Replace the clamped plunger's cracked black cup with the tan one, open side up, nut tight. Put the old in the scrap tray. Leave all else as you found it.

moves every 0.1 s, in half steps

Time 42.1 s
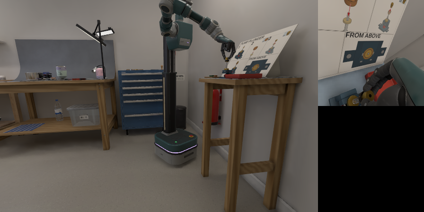C512 R609474496499600501579501439011t515535624i523559625m506562626r490543556l478542551e516387507

R497500503499438499500
R497498503499444499500
R499498501500462497500
hold
hold
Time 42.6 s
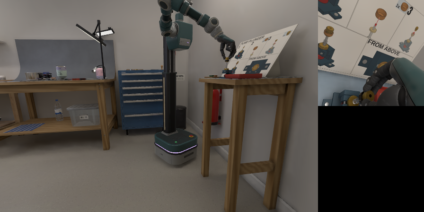C512 R608474496500600500596501473011t514534624i523559625m506562626r490543556l478542551e515382508

hold
Rt499510497i500497499m500494498
R499498501500506500500t500501500i500499500m500499500e494510498
R500500503500526500500t500499500i500501500m500501500e484530494
R500500503500548500500t500499500i499502500m500502500e478552491
R500500503499560499500t500498500i499503500m500502500e488562492
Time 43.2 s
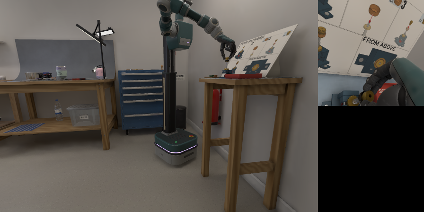C512 R609474496499600501591501458015t514532624i523560625m506564626r490543556l478542551e513387507

R500498503499574499500t500498500i500503500m500503500
R502498504500592500500t500495500i500505500m500503500r500499502l500499501
R503498503500606500500t501496500i500505500r500498506l501498505
R503500503500614500500r500499504l500499504
R503500503500616500500i500501500r500497505l500499503
